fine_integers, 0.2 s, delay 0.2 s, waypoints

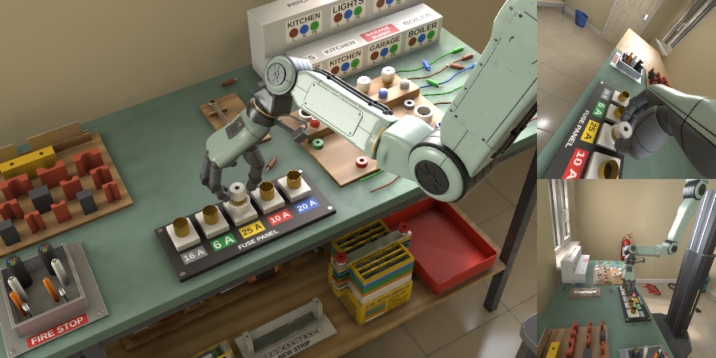R 522 240 87, 1 0 -100, 21 98 0, 35, tips 19 29 149, 30 83 150, 8 83 149, -13 49 79. Base. Camera -283 536 975, 64 -29 -71, -47 -88 -6
52231,23965,8686,3332,31159,-20,3519,1927,2879,14860,3039,8300,15025,765,8315,14940,-1337,4881,7941,0,0,0

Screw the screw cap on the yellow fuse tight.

52263,23928,8703,-7295,30551,9,3526,1926,2890,14860,3129,8325,15026,762,8362,14939,-1339,4894,7859,1,0,0
